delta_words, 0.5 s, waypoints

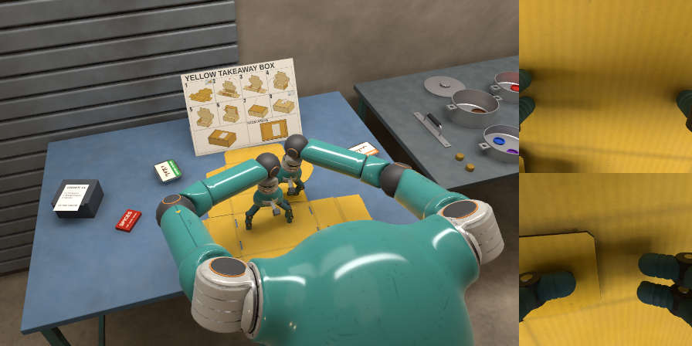R 41 1014 988, -19 98 11, -97 -17 -18, 42, tips 0 -29 129, 12 30 131, -12 30 131. L 0 1011 874, 0 100 0, -96 0 -27, 112, tips 0 65 146, 12 -64 146, -12 -64 147. Base. Camera 1029, -2 68 74, 100 3 0

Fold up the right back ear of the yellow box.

R right 19 up 79 away 4 tipaway 0 open 2t500498501i500500500m500500500 L right 1 down 11 tipright 1 close 15t500491502i500500501m500500500 B500500500
